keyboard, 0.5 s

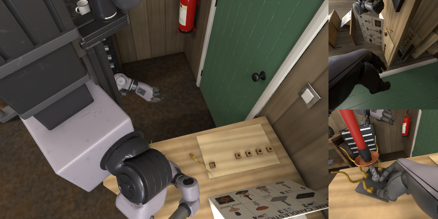R -41 1032 267, -68 73 -2, 10 11 99, 12, tips 14 28 124, 22 66 126, 5 44 66, -12 41 59, -27 39 54. L -44 930 665, 71 54 46, -56 1 83, 33, tips 15 -23 124, 23 -70 125, 5 -70 125, -11 -40 66, -27 -38 59. Base. Camera 1100, -1 85 52, 100 1 0

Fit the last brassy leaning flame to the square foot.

R> d43 r6 w7 i15 q21 l12 x1 thumb 1 0 0 middle 0 0 5 ring 0 0 4 little -1 0 3
